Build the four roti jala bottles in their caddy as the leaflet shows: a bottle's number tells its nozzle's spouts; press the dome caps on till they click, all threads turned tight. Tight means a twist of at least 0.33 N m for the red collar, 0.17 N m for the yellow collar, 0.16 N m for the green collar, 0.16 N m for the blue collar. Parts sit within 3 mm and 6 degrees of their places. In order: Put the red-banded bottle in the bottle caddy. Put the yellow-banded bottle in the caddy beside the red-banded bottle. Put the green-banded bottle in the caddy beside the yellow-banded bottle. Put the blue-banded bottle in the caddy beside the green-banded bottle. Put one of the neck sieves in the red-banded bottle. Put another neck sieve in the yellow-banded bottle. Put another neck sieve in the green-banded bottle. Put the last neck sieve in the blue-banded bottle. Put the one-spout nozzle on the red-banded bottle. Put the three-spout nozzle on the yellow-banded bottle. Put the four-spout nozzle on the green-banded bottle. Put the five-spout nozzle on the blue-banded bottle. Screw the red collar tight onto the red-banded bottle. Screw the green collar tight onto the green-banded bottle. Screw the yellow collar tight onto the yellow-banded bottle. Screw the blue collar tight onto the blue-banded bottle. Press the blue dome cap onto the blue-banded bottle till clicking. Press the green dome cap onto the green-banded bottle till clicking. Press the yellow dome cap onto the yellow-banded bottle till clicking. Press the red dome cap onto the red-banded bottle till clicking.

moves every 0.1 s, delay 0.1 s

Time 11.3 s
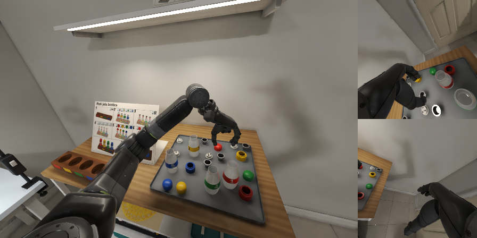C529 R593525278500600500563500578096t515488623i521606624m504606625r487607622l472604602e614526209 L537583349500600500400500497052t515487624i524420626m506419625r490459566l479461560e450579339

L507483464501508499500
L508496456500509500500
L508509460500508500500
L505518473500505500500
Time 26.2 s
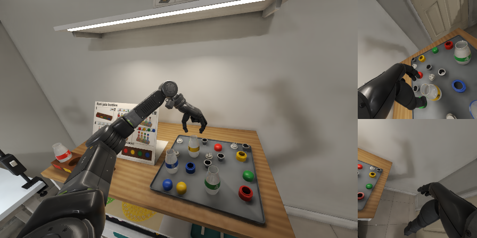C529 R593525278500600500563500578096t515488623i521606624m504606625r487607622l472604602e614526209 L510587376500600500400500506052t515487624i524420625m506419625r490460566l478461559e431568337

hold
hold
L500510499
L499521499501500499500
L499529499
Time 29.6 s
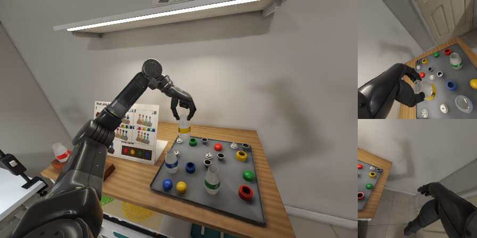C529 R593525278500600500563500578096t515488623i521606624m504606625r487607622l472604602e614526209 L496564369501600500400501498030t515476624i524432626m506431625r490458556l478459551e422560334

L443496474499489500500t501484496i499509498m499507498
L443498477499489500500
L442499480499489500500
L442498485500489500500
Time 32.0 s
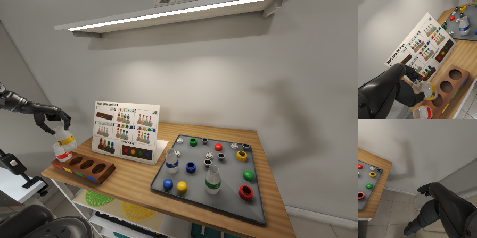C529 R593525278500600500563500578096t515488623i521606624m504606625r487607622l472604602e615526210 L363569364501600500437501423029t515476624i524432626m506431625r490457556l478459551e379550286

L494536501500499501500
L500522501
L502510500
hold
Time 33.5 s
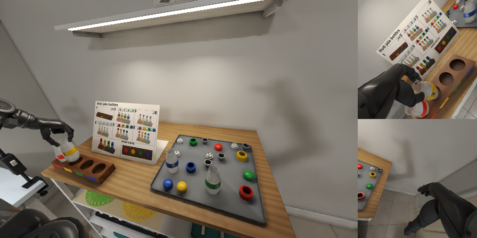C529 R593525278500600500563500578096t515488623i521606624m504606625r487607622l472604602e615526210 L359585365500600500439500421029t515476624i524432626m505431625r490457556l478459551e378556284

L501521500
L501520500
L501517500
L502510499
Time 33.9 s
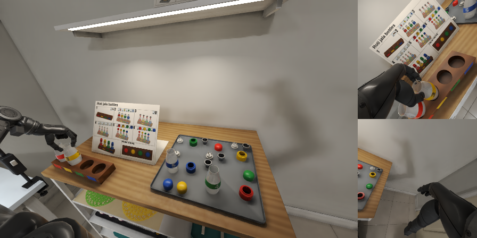C529 R593525278500600500563500578096t515488623i521606624m504606625r487607622l472604602e615526210 L359593365500600500439500421029t515476624i524432626m505431625r490457556l478459551e377559282

L502504499
hold
hold
hold
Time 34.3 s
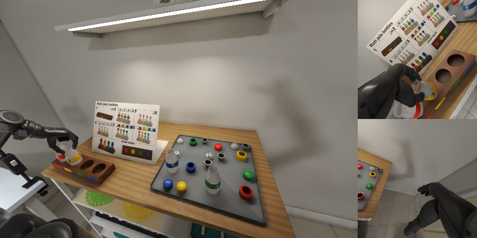C529 R593525278500600500563500578096t515488623i521606624m504606625r487607622l472604602e615526210 L359596365500600501439501421029t515476624i523433625m505432625r490457556l478459551e377560282

L500499500t500492498i500504499m501503499
L500498500t500499500i500500501m500500501
Lt500501500i500499500m500499500
L501497500t500501500i500499500m499498500
L501488499t500502500i500498500
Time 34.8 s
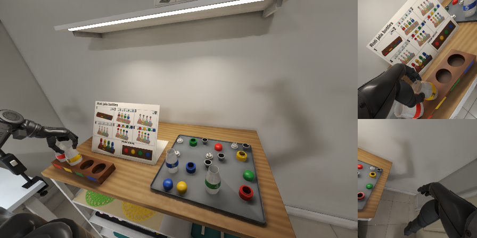C529 R593525278500600500563500578096t515488623i521606624m504606625r487607622l472604602e615526210 L359596365500600501439501421032t515478624i524431626m506430626r490457556l478459551e377560282

L504476499t500499500i500501500m500501500
L513466497500503500500t500505500i500494500m500495500r500500501l500500501
L526463494500506500500t500508500i500489499m501491500r500500503l500500503
L542473490499511500500m501491500r500501503l500501503
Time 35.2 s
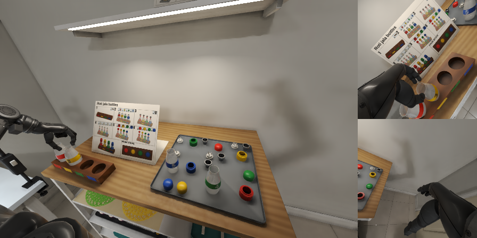C529 R593525278500600500563500578096t515488623i521606624m504606625r487607622l472604602e615526209 L360589365500600501438501422035t514479624i524429626m505429625r490457556l478459551e377558282

L553486487499514500500i500495500r500502506l501502505
L559496486500516500500r500502505l500501503
L561498485500516500500t501501500r500500504l500500503
L562498485500516499500r500500502l500500502
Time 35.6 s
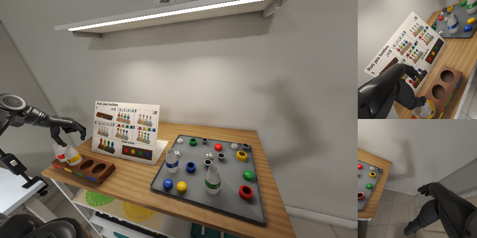C529 R593525278500600500563500578096t515488623i521606624m504606625r487607622l472604602e615526210 L378582361500600500426500433051t514486624i524420626m506420625r490460563l478460556e376558277

L562498485500516499500r500500502
L561498486500516499500l501500501
L561498486500516499500r500500501l501500501
L562498486499516499500
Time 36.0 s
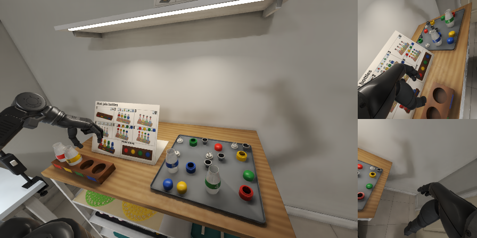C529 R593525278500600500563500578096t515488623i521606624m504606625r487607622l472604602e615526210 L401581356499600501414500449052t515487624i524420626m506420625r490460565l478460558e375559275

L561498486499516499500l500501501
L561498486500516500500
L561497485500516500500
L561497485500516500500
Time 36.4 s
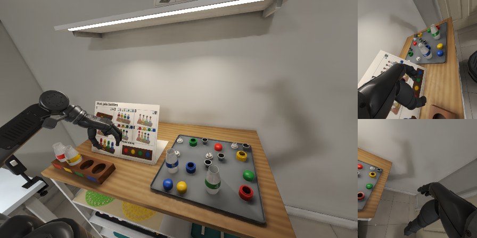C529 R593525278500600500563500578096t515488623i521606624m504606625r487607622l472604602e615526210 L424581351500600500405500469052t515487624i524420626m506420625r490460566l479461559e376559279

L560498485500516499500
L560498486500516499500
L560498485500516499500
L560497486500516499500
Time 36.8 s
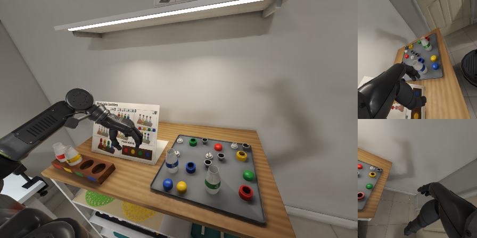C529 R593525278500600500563500578096t515488623i521606624m504606625r487607622l472604602e615526210 L446580345499600500401500490052t515487624i524420626m506420625r490460566l478461560e379558289

L561498485500516500500
L560498485500516500500
L560498485500516500500
L559498485500516499500
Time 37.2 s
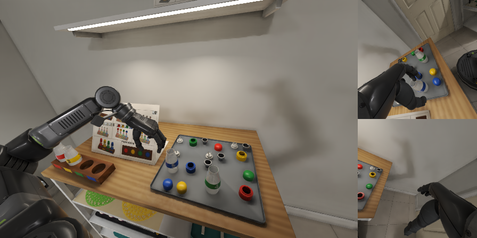C529 R593525278500600500563500578096t515488623i521606624m504606625r487607622l472604602e615526210 L469580340499600500401499511052t515487624i524420626m506420625r490460566l478461560e387557305

L560498485500516499500
L560497485500515499500e545497543
L560497485500515500500
L559497485500515500500
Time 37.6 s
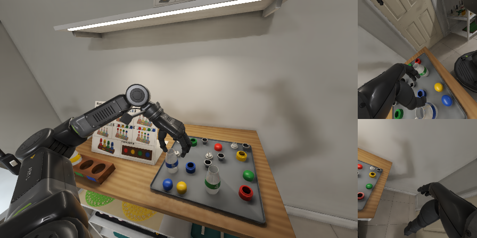C529 R593525278500600500563500578096t515488623i521606624m504606625r487607622l472604602e614526210 L492579335500600500405500532052t515487624i524420626m506420625r490460566l478461560e402557322

L559499484500516500500
L556503485500515499500
L549509486500513499500
L532516490500509499500
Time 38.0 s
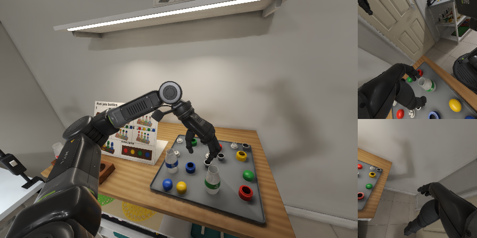C529 R593525278500600500563500578096t515488623i521606624m504606625r487607622l472604602e614526210 L514579330499600500414500550052t515487624i524420626m506420625r490460566l478461560e423556335

L514519495
L503514498
L499506499
hold
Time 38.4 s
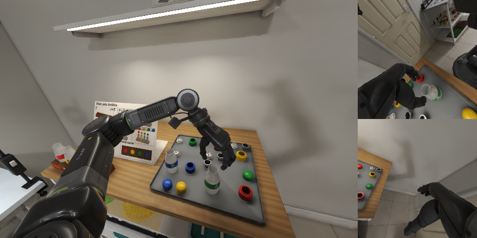C529 R593525278500600500563500578096t515488623i521606624m504606625r487607622l472604602e614526210 L523586327500600499418500557052t515487624i524420626m506420625r490460566l478461560e431559338

hold
hold
hold
hold
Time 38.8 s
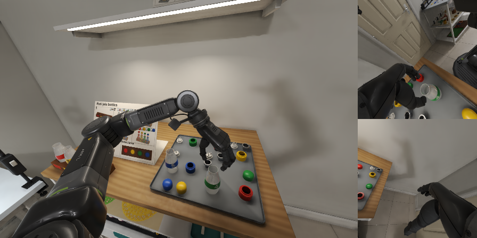C529 R593525278500600500563500578096t515488623i521606624m504606625r487607622l472604602e614526210 L523586328500600500418500557052t515487624i524420626m506420625r490460566l478461560e431559338

L499498498
L499499498e497495499
Le497495499
L499499499
hold
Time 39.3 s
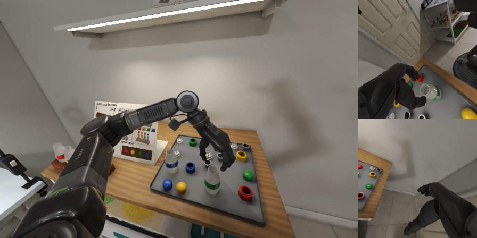C529 R593525278500600500563500578096t515488623i521606624m504606625r487607622l472604602e614526210 L523587328500600500418500557052t515487624i524420626m506420625r490460566l478461560e430558338

hold
L500509499
L500520500501500500500
L500528500
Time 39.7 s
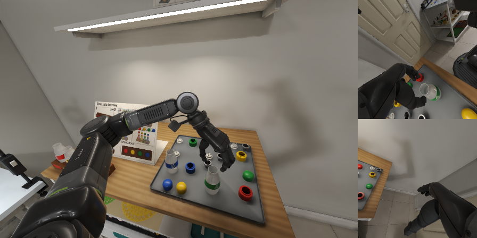C529 R593525278500600500563500578096t515488623i521606624m504606625r487607622l472604602e614526210 L522589328500600500418500557052t515487624i524420626m506420625r490460566l478461560e430558338

L500527500
L500518499
hold
hold
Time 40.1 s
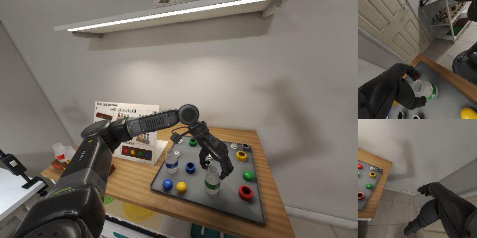C529 R593525278500600500563500578096t515488623i521606624m504606625r487607622l472604602e614526210 L523598328500600500418500557052t515487624i524420626m506420625r490460566l478461560e429562337

Lt500497500i500503500m500503500
Lt500492500i500509500m500508500
Lt500488500i500512500m500512500
Lt500489500i500511500m500511500
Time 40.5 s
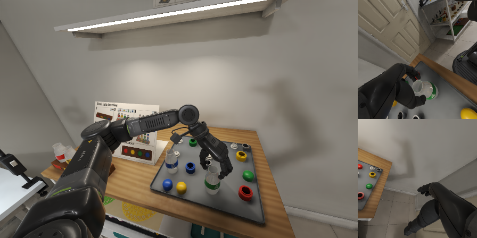C529 R593525278500600500563500578096t515488623i521606624m504606625r487607622l472604602e614526210 L523598328500600500418500557041t515482624i524426626m506425625r490460566l478461560e429562337

Lt500495500m500505500
Lt500499499i499502499m500501499
Lt501492498i499504498m500503498r500500498l501499498
Lt501485496i499507498m500506497r500500497
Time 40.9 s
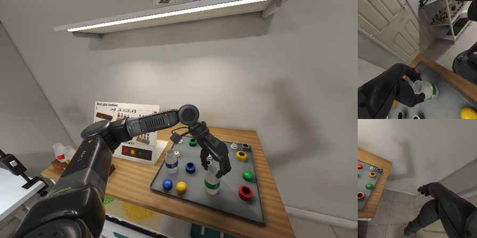C529 R593525278500600500563500578096t515488623i521606624m504606625r487607622l472604602e614526210 L523598328500600500418500557031t515478624i524432626m506431625r490460566l478461559e429562337

Lt501483496i499508498m500507498r500500497l501500497
Li499509498m500508498r500500497l500500498
Lr500500497l500500498
Lr500500497l500500498
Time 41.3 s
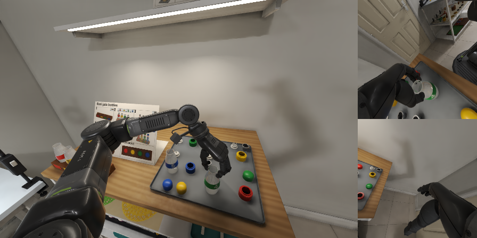C529 R593525278500600500563500578096t515488623i521606624m504606625r487607622l472604602e614526210 L523598328500600500418500557029t515476624i524432625m506432625r490460562l479460556e429562337

Lt502484496r500500497l501499498
hold
L499493499r500499497l500499498
L499482499
L494468498500499500500
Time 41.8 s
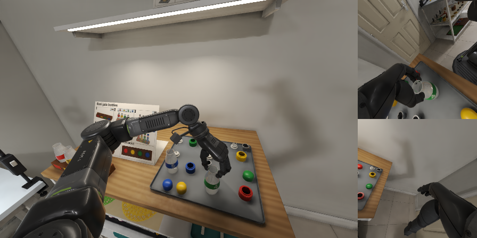C529 R593525278500600500563500578096t515488623i521606624m504606625r487607622l472604602e614526210 L522597328500600500418500557029t515476624i524433625m507432625r490459558l479459553e429562337

L485457496500497500500r499499499l500499498
L470459493500493500500
L455470490500490500500
L444483489500487501500r500499499
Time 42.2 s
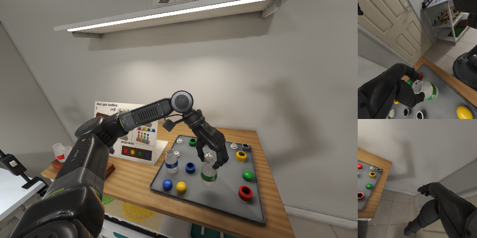C529 R593525278500600500563500578096t515488623i521606624m504606625r487607622l472604602e614526209 L517584327500600501416500554029t515476624i524433625m507432625r490458556l478458551e425558336

L439490490500486501500
L439493492500486500500
L439495495499486500500
L440495497499486500500
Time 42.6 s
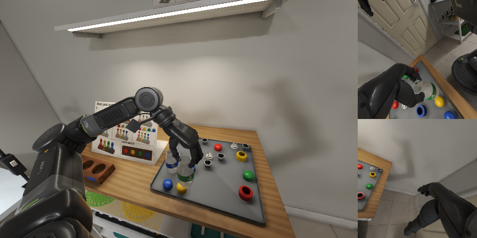C529 R593525278500600500563500578096t515488623i521606624m504606625r487607622l472604602e614526210 L495579323500600501407500538029t515476624i524433625m507432625r490457556l478458551e403557323

L439495500499486501500e453505444
L439495503500486501500e460509443
L439495506500486501500
L440495509500485501500
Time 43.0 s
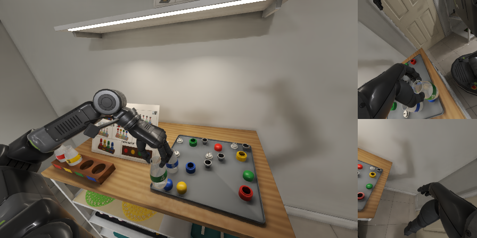C529 R593525278500600500563500578096t515488623i521606624m504606625r487607622l472604602e615526210 L472577323500600500402500520029t515476624i524433625m507432625r490457556l478458551e385558301

L441495512500485501500
L442495514500485501500
L442495517500486501500
L443496520500486501500e493505472
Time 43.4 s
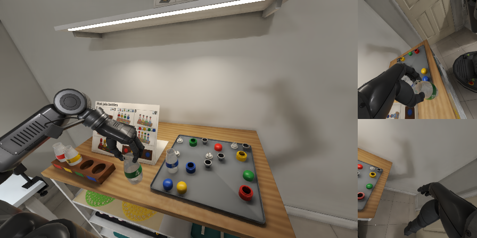C529 R593525278500600500563500578096t515488623i521606624m504606625r487607622l472604602e615526210 L449576327500600500400500500029t515476624i524433625m507432625r490457556l478458551e377561282

L444496523500486501500e496504481
L445496525500485501500e498503489
L445496526500485501500
L446496526500486501500
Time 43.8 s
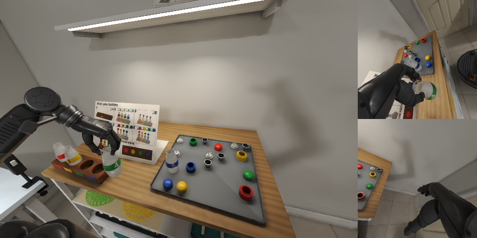C529 R593525278500600500563500578096t515488623i521606624m504606625r487607622l472604602e615526210 L427575335500600500402500482029t515476624i524433625m507432625r490457556l478458551e375562273

L446496527500486501500
L446496527500486501500
L445496528500485501500
L446497528500485501500
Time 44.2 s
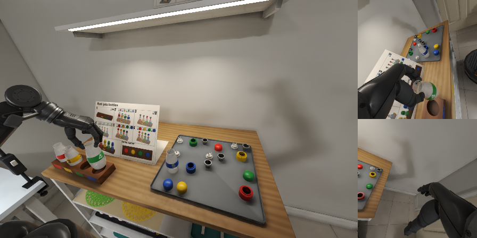C529 R593525278500600500563500578096t515488623i521606624m504606625r487607622l472604602e615526210 L406574345500600500407500463029t515476624i524433625m507432625r490457556l478458551e375561273

L447497528501486501500
L451505525501487501500
L459518522500489501500
L472528515500492501500t503484496m499508497
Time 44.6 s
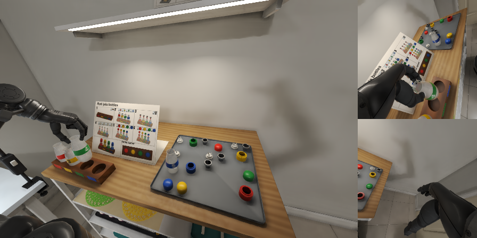C529 R593525278500600500563500578096t515488623i521606624m504606625r487607622l472604602e615526210 L385574355501600500416501447029t515476624i524433625m507432625r490457556l478458551e376558277

L486529509
L497521503
L502510501
L502502500
